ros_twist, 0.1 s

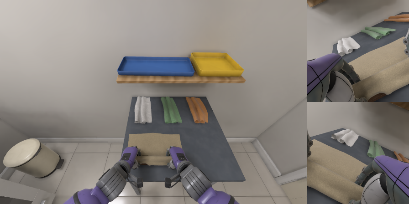R 343 -76 23, 13 21 -97, 99 1 14, 27, tips 16 27 123, 21 67 125, 4 71 125, -12 71 122. L 344 74 23, 14 -21 -97, -99 0 -14, 26, tips 16 -28 123, 21 -66 125, 4 -72 125, -13 -71 121. Base. Head 0 45. Camera 131 0 631, 71 0 -70, 0 -100 0

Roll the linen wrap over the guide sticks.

right_twist: {linear: {x: 0.000, y: 0.000, z: 0.000}, angular: {x: 0.00, y: 0.00, z: 0.00}}
right_gripper: {position: 0.023}
right_thumb: {thumb_x: -0.005, thumb_y: -0.010, thumb_z: 0.004}
right_index: {index_x: 0.000, index_y: 0.000, index_z: 0.000}
right_middle: {middle_x: 0.000, middle_y: 0.000, middle_z: 0.000}
right_ring: {ring_x: 0.000, ring_y: 0.000, ring_z: 0.000}
left_twist: {linear: {x: 0.000, y: 0.000, z: 0.000}, angular: {x: 0.00, y: 0.00, z: 0.00}}
left_gripper: {position: 0.011}
left_thumb: {thumb_x: -0.005, thumb_y: 0.016, thumb_z: 0.005}
left_index: {index_x: -0.002, index_y: -0.019, index_z: 0.005}
left_middle: {middle_x: 0.000, middle_y: 0.000, middle_z: 0.000}
left_ring: {ring_x: 0.000, ring_y: 0.000, ring_z: 0.000}
cmd_vel: {linear: {x: 0.000, y: 0.000}, angular: {z: 0.00}}
head: {pan: 0.00, tilt: 0.00}
